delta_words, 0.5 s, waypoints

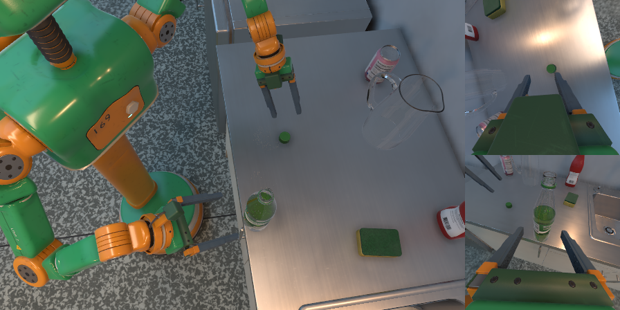R 2 681 149, 79 54 30, 36 -1 -93, 80. L 156 723 428, 35 86 -36, -92 39 4, 51. Camera 841, 3 92 39, 100 -3 0

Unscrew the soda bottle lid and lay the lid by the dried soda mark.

R up 2 tipaway 0 L right 0 tipaway 0
